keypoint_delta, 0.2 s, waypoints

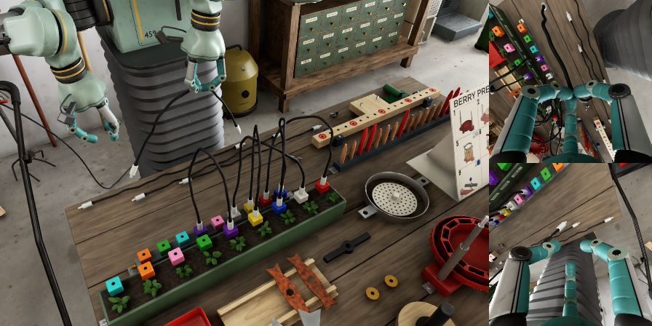R -315 507 620, 12 99 6, -86 7 50, 37, tips 0 -26 147, 23 13 147, -23 13 146. L -106 463 721, -15 98 -9, -56 -1 83, 1, tips 0 14 133, 5 -2 133, -6 -3 133. Base. Camera 802, 0 70 72, 100 0 0

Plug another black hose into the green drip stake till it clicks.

R506505501502500505490500501i500501500m500500500 L503485500497500493493500501t500493495i489505492m511506492 B500500500
